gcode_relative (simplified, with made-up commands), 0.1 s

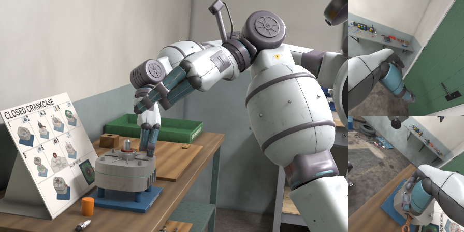R 677 29 983, 1 0 -100, -25 97 0, 9, tips 24 37 133, 26 79 135, 9 54 92. L 532 589 1232, 79 5 -61, 9 -100 4, 68, tips 21 2 153, 21 -118 155, 9 -54 93. Base. Camera 272 1553 1380, 21 -96 -17, -97 -23 7

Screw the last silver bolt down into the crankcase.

T1 G91 G1 X-0.9 Y0.6 Z-0.2 A-0.3 B0.0 C9.9 S8.8
T1 M100 (middle) 0.0 -0.2 1.2
T2 G91 G1 X0.0 Y0.0 Z0.0 A0.0 B0.0 C0.0 S67.8
